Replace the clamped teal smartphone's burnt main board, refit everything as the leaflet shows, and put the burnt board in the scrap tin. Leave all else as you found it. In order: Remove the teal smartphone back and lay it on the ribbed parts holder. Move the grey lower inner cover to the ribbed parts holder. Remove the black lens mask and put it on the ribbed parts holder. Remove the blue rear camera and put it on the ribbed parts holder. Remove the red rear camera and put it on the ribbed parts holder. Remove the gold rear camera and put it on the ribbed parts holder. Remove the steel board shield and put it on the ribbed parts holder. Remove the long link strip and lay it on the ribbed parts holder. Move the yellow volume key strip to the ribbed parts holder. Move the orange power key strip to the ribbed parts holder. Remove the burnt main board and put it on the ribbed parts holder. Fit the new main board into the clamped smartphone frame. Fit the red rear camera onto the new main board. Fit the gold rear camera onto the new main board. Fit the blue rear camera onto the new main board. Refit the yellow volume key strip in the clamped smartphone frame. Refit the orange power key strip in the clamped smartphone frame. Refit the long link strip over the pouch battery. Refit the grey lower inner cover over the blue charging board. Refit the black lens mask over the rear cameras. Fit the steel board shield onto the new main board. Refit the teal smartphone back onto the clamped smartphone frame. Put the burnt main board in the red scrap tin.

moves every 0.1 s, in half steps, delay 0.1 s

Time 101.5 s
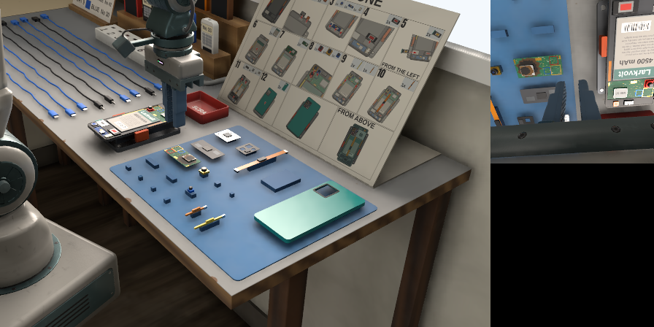C531 R475617477500600500438499578015e420511427

R550512416
R545522427
R535526444
R522522461
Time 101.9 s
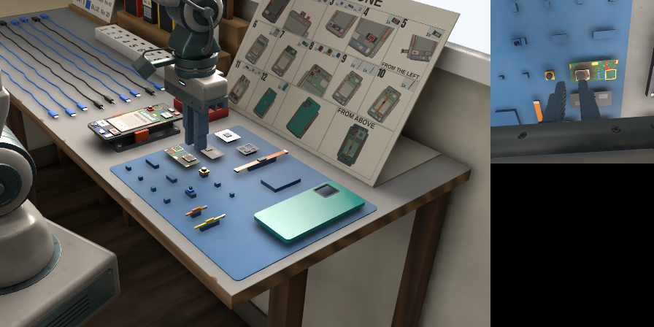C531 R485620460500600501437499578015e421511425

R512512478
hold
R502502499
hold
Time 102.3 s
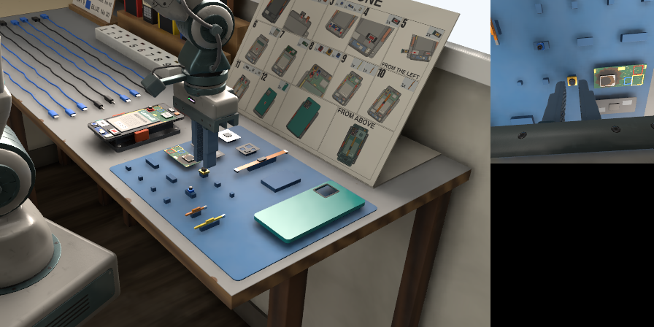C531 R488623455500600500437500578015e423512426

hold
hold
R498508501
R500516500
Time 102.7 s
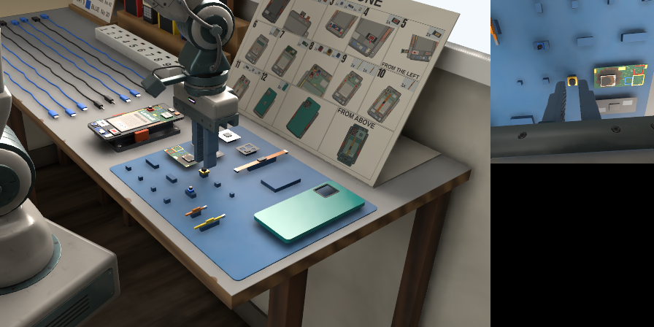C531 R488623455500600500437500578015e423512426

R500516500
R500512500
hold
hold
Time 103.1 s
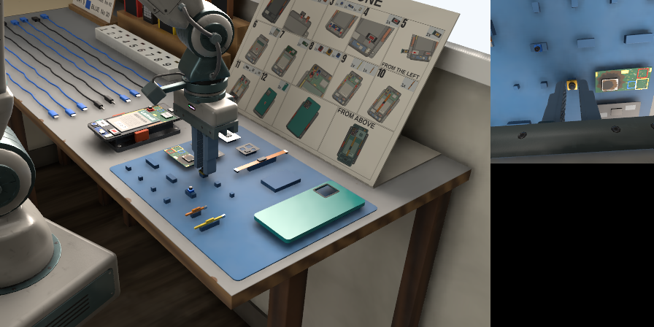C531 R488626455500600500438500578015e425512427

hold
R500500500500500500494
hold
hold
hold
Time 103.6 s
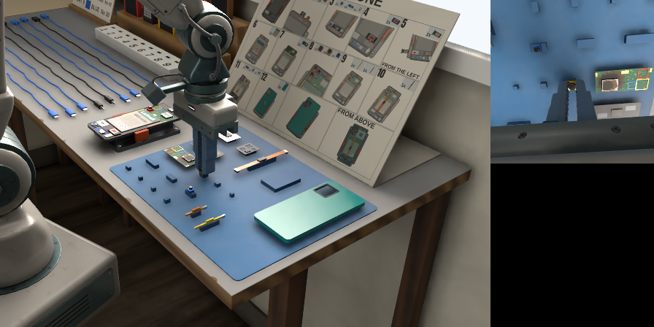C531 R488626455500600500438500578009e425512427

R500500500500500500495
R500500500500500500495
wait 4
R500496500
R500490500
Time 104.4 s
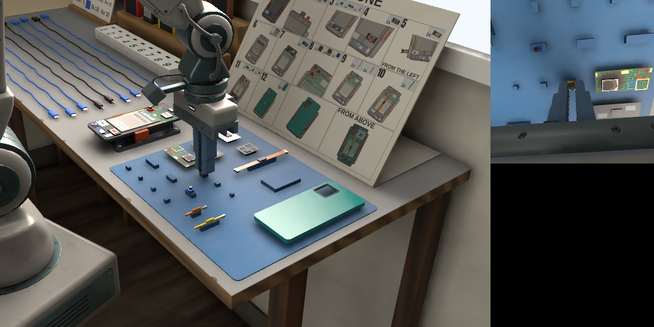C531 R488626455500600500438500578008e425512427

R500484500
R499478503
R492474517
R483472535
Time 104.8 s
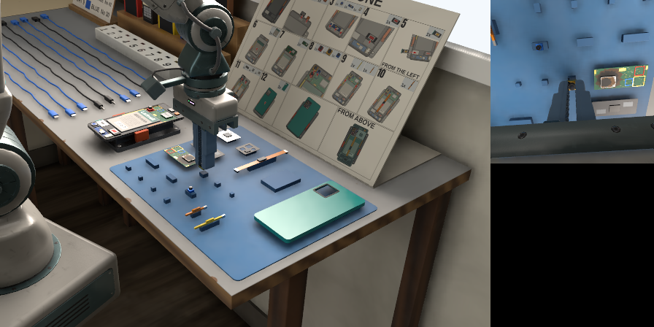C531 R488623455500600500438500578008e423512426

R469472559
R461474579
R456482589
R454494593
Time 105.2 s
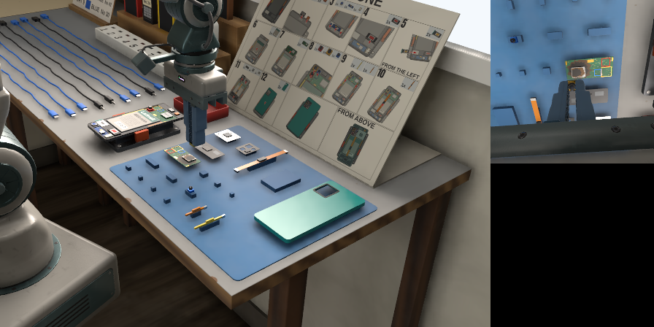C531 R482617466500600500438500578008e420511426

R454500593
R454502593
R454500593
R454502593
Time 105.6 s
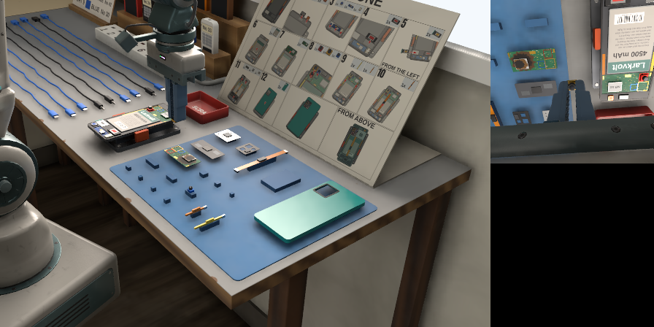C531 R473616485500600499438501578008e422512430

R460506584
R465508571
R475508550e520506523
R484506530
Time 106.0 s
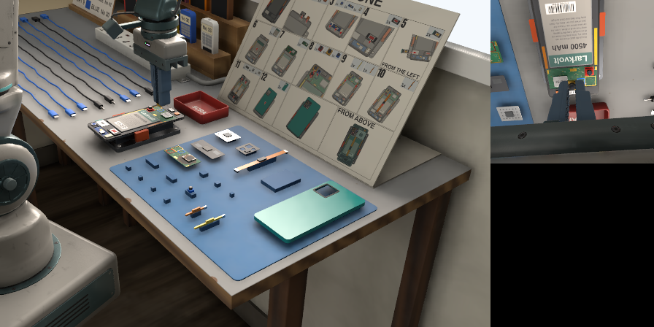C531 R465618502500600499438500578008e426513438

R494504513
hold
hold
hold
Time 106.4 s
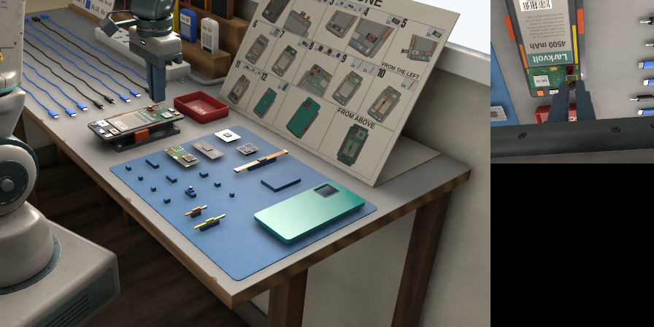C531 R463618507500600500438500578008e428514440

hold
hold
R500506500
R500512500
R500514500
